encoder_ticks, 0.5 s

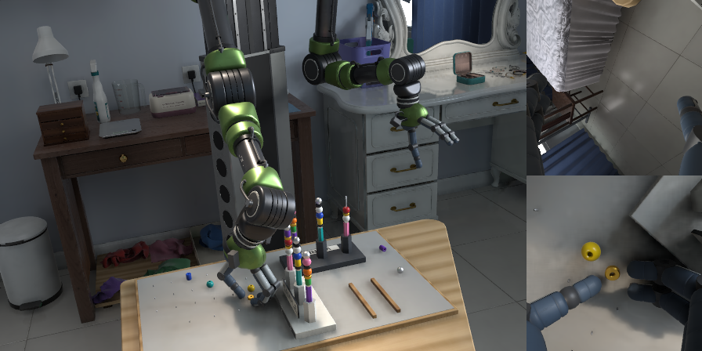R joints 23 31 39 -27 -99 -42, 511 -453 13, 0 0 -100, 93 38 0, 23, tips 0 -20 129, 12 20 131, -12 19 130. L joints 0 -18 119 -2 -100 -3, 438 224 136, 66 0 -76, -75 6 -65, 126, tips 0 75 145, 12 -74 147, -12 -74 147. Torso joints 710. Base. Camera 1346 -957 670, -77 52 -37, 59 81 -9
2306,2402,2490,1739,918,1570,23,0,-20,129,12,20,131,-12,19,130,2049,1843,3402,2026,912,2014,126,0,75,145,12,-74,147,-12,-74,147,710,0,0,2048

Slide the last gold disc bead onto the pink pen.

2305,2400,2493,1739,917,1570,12,0,-15,129,12,14,130,-12,14,130,2049,1843,3402,2026,912,2014,126,0,75,145,12,-74,147,-12,-74,147,710,0,0,2048
